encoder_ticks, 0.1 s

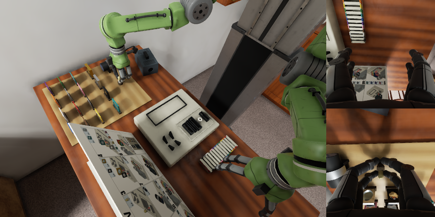R joints 23 -16 34 68 33 -105 -80, 399 -331 44, 0 0 -100, 0 100 0, 0, tips 18 -9 145, 18 7 144, -18 13 147, -18 -13 147. L joints 20 -15 25 99 54 -140 -55, 382 305 151, 0 0 -100, -1 100 0, 126, tips 18 74 147, 18 -74 147, -18 -74 147, -18 74 147. Torso joints 814. Base. Camera 628 192 623, -39 -38 -83, -78 63 8
2307,1871,2437,2822,2423,856,1141,0,18,-9,145,18,7,144,-18,13,147,-18,-13,147,2271,1876,2328,3179,2663,453,1421,126,18,74,147,18,-74,147,-18,-74,147,-18,74,147,814,0,0,2048

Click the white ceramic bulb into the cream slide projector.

2308,1867,2441,2826,2426,850,1142,0,18,-8,145,18,5,144,-18,6,144,-18,-6,144,2271,1876,2328,3180,2663,453,1421,126,18,74,147,18,-74,147,-18,-74,147,-18,74,147,814,0,0,2048
